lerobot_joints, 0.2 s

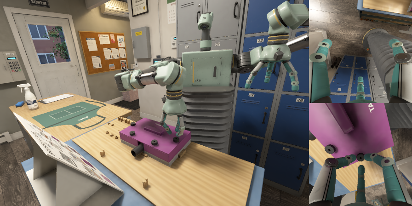R joints 85 33 -79 106 -135 123 112, 481 -140 123, 0 0 -100, -13 99 0, 26, tips 0 -21 146, 19 8 146, -17 12 146. L joints 127 52 -97 127 -97 115 -41, 343 225 287, 0 0 -100, 21 -98 0, 142, tips 0 82 147, 71 -41 147, -71 -41 147. Torso joints 370. Base. Camera 1006 -73 445, -91 -25 -34, -24 97 -7
{"right_j1.pos": 84.6, "right_j2.pos": 33.2, "right_j3.pos": -78.9, "right_j4.pos": 105.6, "right_j5.pos": -135.1, "right_j6.pos": 122.9, "right_j7.pos": 111.9, "right_grip.pos": 18, "right_thumb_x.pos": 0.0, "right_thumb_y.pos": -21.1, "right_thumb_z.pos": 146.3, "right_index_x.pos": 19.2, "right_index_y.pos": 8.0, "right_index_z.pos": 146.2, "right_middle_x.pos": -16.6, "right_middle_y.pos": 12.1, "right_middle_z.pos": 145.6, "left_j1.pos": 126.8, "left_j2.pos": 51.7, "left_j3.pos": -97.0, "left_j4.pos": 127.3, "left_j5.pos": -97.2, "left_j6.pos": 115.2, "left_j7.pos": -40.8, "left_grip.pos": 100, "left_thumb_x.pos": 0.0, "left_thumb_y.pos": 82.0, "left_thumb_z.pos": 146.6, "left_index_x.pos": 71.1, "left_index_y.pos": -41.0, "left_index_z.pos": 146.5, "left_middle_x.pos": -71.1, "left_middle_y.pos": -41.0, "left_middle_z.pos": 146.5, "t1.pos": 369.9, "forward.pos": 0.0, "left.pos": 0.0, "turn_left.pos": 0.0}

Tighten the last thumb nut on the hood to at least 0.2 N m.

{"right_j1.pos": 87.5, "right_j2.pos": 41.7, "right_j3.pos": -77.1, "right_j4.pos": 114.5, "right_j5.pos": -131.8, "right_j6.pos": 126.2, "right_j7.pos": 111.1, "right_grip.pos": 40, "right_thumb_x.pos": 0.0, "right_thumb_y.pos": -38.2, "right_thumb_z.pos": 146.2, "right_index_x.pos": 33.2, "right_index_y.pos": 18.0, "right_index_z.pos": 146.2, "right_middle_x.pos": -32.6, "right_middle_y.pos": 19.1, "right_middle_z.pos": 146.6, "left_j1.pos": 126.8, "left_j2.pos": 51.7, "left_j3.pos": -96.9, "left_j4.pos": 127.3, "left_j5.pos": -97.2, "left_j6.pos": 115.2, "left_j7.pos": -40.7, "left_grip.pos": 100, "left_thumb_x.pos": 0.0, "left_thumb_y.pos": 82.0, "left_thumb_z.pos": 146.6, "left_index_x.pos": 71.1, "left_index_y.pos": -41.1, "left_index_z.pos": 146.5, "left_middle_x.pos": -71.1, "left_middle_y.pos": -41.0, "left_middle_z.pos": 146.5, "t1.pos": 369.8, "forward.pos": 0.0, "left.pos": 0.0, "turn_left.pos": 0.0}
